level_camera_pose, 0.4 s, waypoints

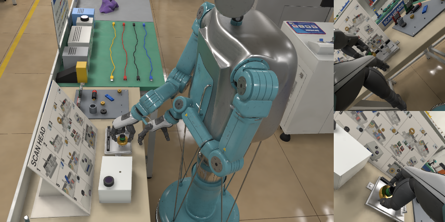R -101 915 898, 0 100 0, -100 0 3, 23, tips 13 20 124, 15 72 125, 6 45 63. L 29 960 952, 1 100 0, 98 -1 18, 96, tips 15 12 123, 21 -106 124, 4 -106 126. Base. Camera 1775, 6 64 77, 100 -9 0
R475729474500600500400500503023t500500500i500500500m500500500 L507740488501600500598499518096t500500500i500500500m500500500 B500500500

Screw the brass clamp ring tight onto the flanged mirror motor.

R475729474500600500400500503008t509527493i503473492 L508740488501600500598498518096m500501499
